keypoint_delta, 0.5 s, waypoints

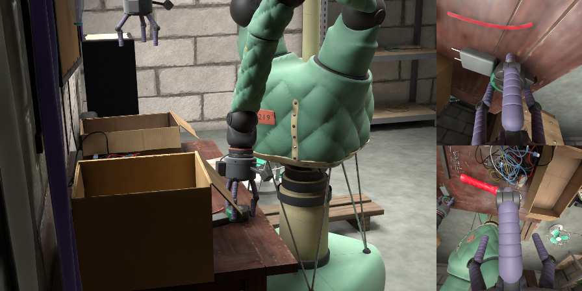R -235 222 1755, 0 100 0, -83 0 55, 102. L 37 618 1414, -6 98 -21, 31 22 92, 63. Camera 639, -1 29 96, 100 2 0

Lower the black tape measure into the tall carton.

R500500500500500501500500501 L477311471497497488491502515
